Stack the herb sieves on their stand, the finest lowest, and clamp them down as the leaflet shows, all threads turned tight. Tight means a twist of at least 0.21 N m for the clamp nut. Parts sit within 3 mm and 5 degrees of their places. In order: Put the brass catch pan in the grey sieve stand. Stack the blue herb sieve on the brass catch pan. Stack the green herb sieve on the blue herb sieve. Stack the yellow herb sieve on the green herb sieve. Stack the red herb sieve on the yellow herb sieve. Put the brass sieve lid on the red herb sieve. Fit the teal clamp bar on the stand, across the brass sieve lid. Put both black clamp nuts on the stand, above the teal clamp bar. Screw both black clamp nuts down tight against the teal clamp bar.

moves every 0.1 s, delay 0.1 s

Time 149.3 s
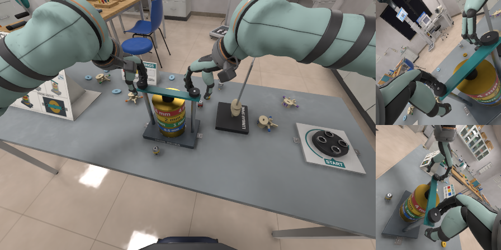C552 R508568334500600500422500563041t513514604i518566606m504566605e593532289 L469569337500600500478500402041t512486604i517432605m503432605e403550284 E500536

R464497483m500499500 L472498521i500502500
R473498465501499500500 L457499504i501500500e479510485
R500498464500498500500m500501500 L466499481t493496500i500499500
R524499485500498500500t503504500 L494500471t492492500
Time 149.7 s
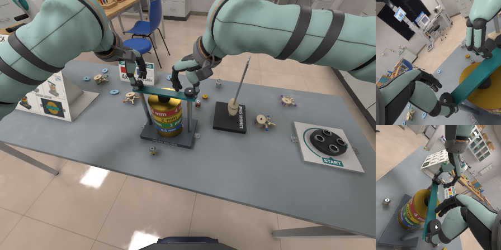C552 R498568327500600501421499561041t511511604i518565606m504565605e589529290 L458568342500600500477500403042t516490605i518436605m504435605e394553280 E500536

R536500516500498500500 L529499476t498497500
R526500534 L544498494t499499500
R502500533500499500500m499492499 L537498515i502512500
R479498512m500498500 L510497524i501507500
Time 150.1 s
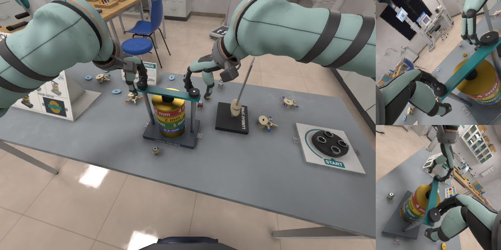C552 R508569334500600500419500559041t513514604i518566606m503566605e592532289 L469569337500600500478500403041t512486604i517432605m503432605e402551284 E500536

R466497481500499500500 L472497521i501502500
R476498464500498500500 L457499504i501500500
R502498465500498500500 L466499482t493496500i500499500e476505482
R524500487500499500500 L494500473t492493499
